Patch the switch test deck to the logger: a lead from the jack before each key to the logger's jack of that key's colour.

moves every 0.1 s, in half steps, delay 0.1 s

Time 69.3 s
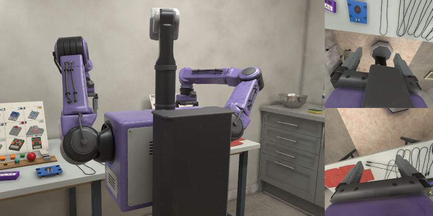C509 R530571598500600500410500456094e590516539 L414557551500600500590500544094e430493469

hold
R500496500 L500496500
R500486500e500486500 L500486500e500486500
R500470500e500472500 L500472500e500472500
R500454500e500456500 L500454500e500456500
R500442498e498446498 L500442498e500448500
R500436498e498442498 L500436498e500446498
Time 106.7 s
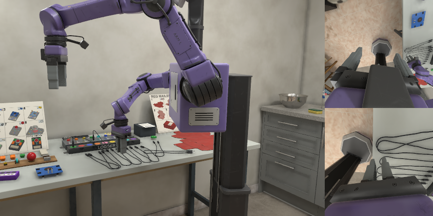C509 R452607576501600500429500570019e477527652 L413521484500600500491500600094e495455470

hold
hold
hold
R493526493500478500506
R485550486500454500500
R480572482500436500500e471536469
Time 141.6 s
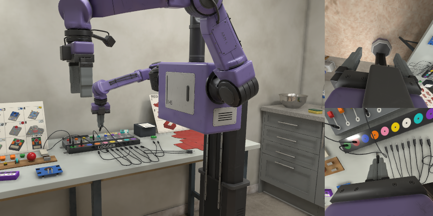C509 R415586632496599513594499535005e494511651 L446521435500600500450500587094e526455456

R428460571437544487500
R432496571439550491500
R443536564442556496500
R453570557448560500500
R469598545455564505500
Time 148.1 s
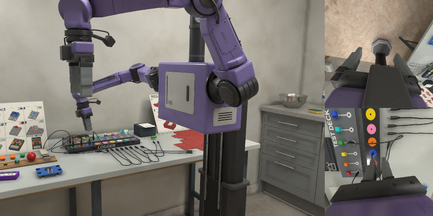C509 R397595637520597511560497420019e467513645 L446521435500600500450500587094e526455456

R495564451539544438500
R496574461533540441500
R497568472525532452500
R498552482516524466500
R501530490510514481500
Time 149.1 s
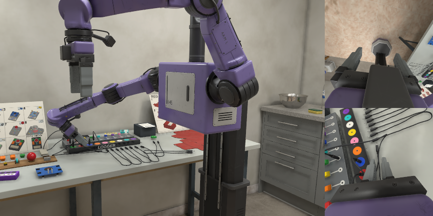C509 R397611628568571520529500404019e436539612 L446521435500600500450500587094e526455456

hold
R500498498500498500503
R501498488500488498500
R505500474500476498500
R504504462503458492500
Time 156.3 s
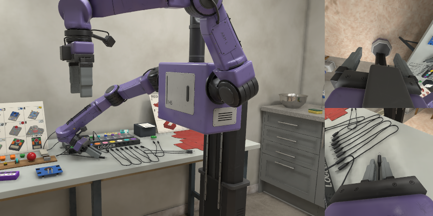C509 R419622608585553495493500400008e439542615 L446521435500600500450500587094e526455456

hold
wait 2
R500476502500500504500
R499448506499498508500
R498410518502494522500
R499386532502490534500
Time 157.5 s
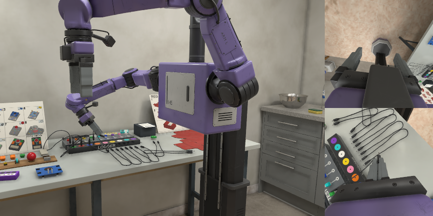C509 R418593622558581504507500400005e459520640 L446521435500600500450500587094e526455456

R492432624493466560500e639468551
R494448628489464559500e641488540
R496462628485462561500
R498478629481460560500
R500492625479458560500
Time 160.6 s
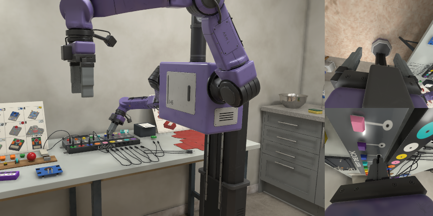C509 R418611680457582462573507432005e500551643 L447521434500600500450500587094e526455456

R502500502e510498501
R502496502
hold
R500496500
hold
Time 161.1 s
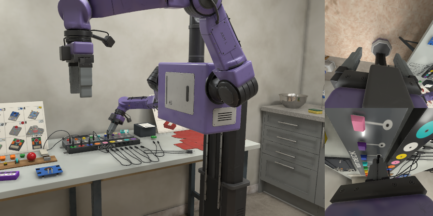C509 R418611680460583462574505432005e501551644 L445521435500600500450500587094e526455456

hold
hold
R500496500500500500514
hold
hold
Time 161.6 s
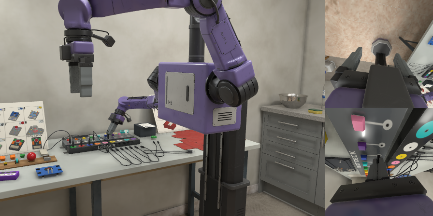C509 R418611680460584463573505432010e501551644 L446521435500600500450500587094e526455456

hold
R504488500
R510466503
R515438494502488496500
R517418478509464493500e510460517
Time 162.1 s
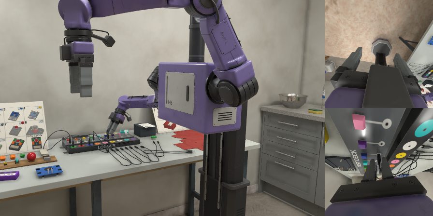C509 R419609680460584463573505432019e502550644 L446521435500600500450500587094e526455456

R513414451517442488500e502452520
R508420430524426483500e494452517
R502434412530422483500
R496444393534420484500
R497460403531434489500
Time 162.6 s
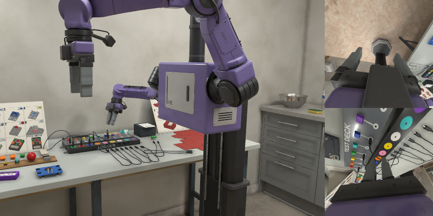C509 R421593670481591463593505465019e503541648 L446521435500600500450500587094e526455456

R497474435519458494500
hold
hold
R500502500
R500502500500500500500
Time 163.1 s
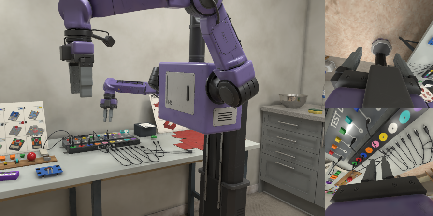C509 R420587658495596473600503494019e503536649 L446521435500600500450500587094e526455456

hold
hold
hold
hold
B500500497
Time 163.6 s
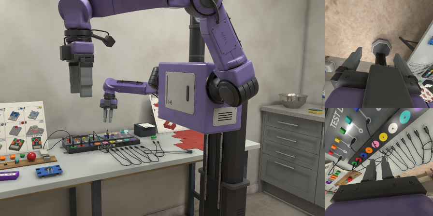C509 R420587658495596473600503494019e503536649 L446521435500600500450500587094e526455456

B500500487
B500500471
R502500502 L500500502 B500500455
R504500504 B500500442
L499498506 B500500433
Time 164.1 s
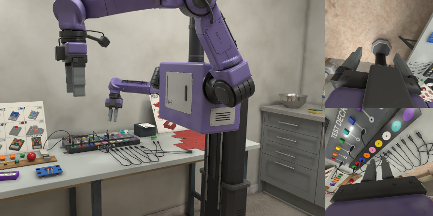C509 R429587666494596473599503487019e511536652 L439521441500600500457500590094e521455457

R504500504 B500500426
L500500502 B500500423
B500500423
L500500500 B500500426
B500500433
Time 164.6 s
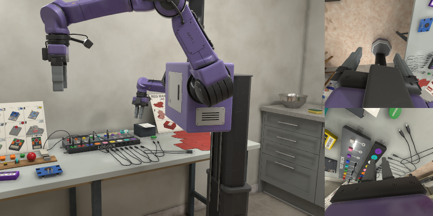C509 R467587691487596475593503462019e542536656 L419521472500600500481500598094e502455466

B500500443
R498500498 L500500498 B500500455
B500500470
R496498496 L501500494 B500500485
R494498497
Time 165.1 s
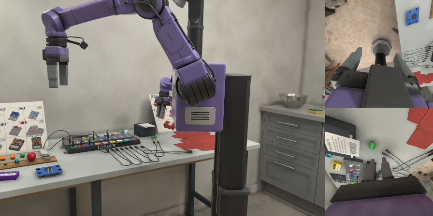C509 R498587703482596478584503445019e565536654 L409521497500600500500500600094e490455475

L499500494
hold
hold
hold
R495500493511488493500
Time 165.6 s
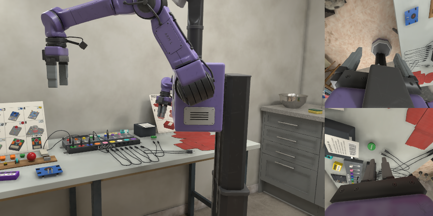C509 R498587703482596479583503445019e566536654 L409521497500600500500500600094e489455475

R486502482521476488500
R465506454534462482500
R446512428540454480500
R428516404544452481500e493496505
R417518392542454484500e483498512
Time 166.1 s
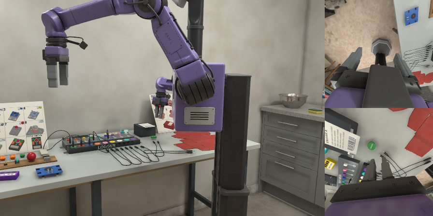C509 R494588697494599492592503461019e566535654 L409521497500600500500500600094e490455475

R412520386540458488500
R408522383537460494500
R408526381535462496500
R408528381532464498500
R409528379532466500500
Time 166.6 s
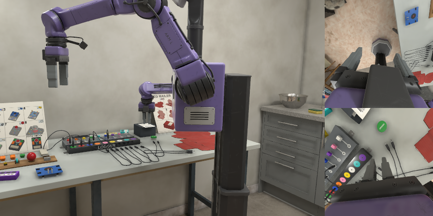C509 R476593674500598521600501492019e559533659 L409521497500600500500500600094e490455475

R409530379532464501500
R409534379534464504500
R408536381534462506500
R410542384535460508500
R412546388537458510500
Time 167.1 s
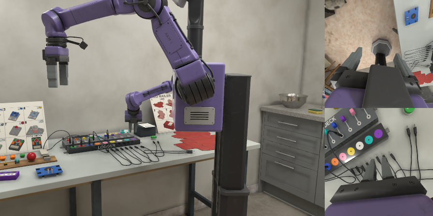C509 R456600649492590544598500518019e528523668 L409521497500600500500500600094e490455475

R423550399537458512500
R433548414535458514500
R452540440527466513500
R472530463519474512500
R488516483
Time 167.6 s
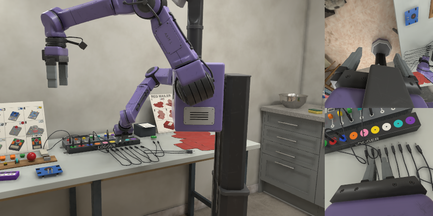C509 R441609629470574560589499546019e488519657 L409521497500600500500500600094e490455475

hold
hold
hold
hold
R494520503523500513503
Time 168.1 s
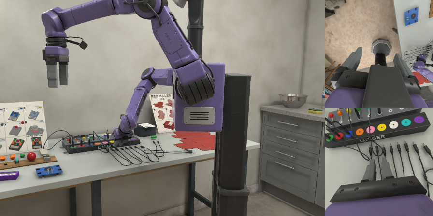C509 R439611627464571561586500551019e484520655 L409521497500600500500500600094e490455475

R489540505540500522500e427552432
R487554507540500522500e427562428
R485550508e459550451
R489538511507500507500e484528478
R493526511e497514494
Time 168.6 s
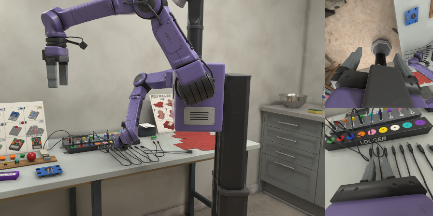C509 R437619628457554573586499551022e473528645 L409521497500600500500500600094e490455475

R499514508
R498506504500498500478
hold
hold
hold
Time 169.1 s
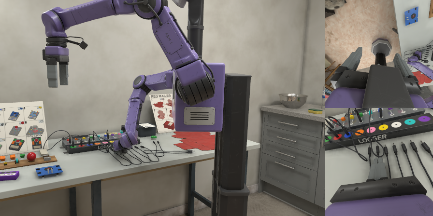C509 R436622630456553573586500551001e473530644 L409521497500600500500500600094e490455475

R502498498
R507496489
R515494477
R525492458
R532492443
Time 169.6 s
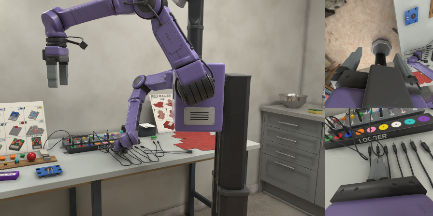C509 R437622628456553573586500552001e473530643 L409521497500600500500500600094e490455475

R537496434e478522465
R538502432e478528461
R533506441
R527508455500502500518
R515506473
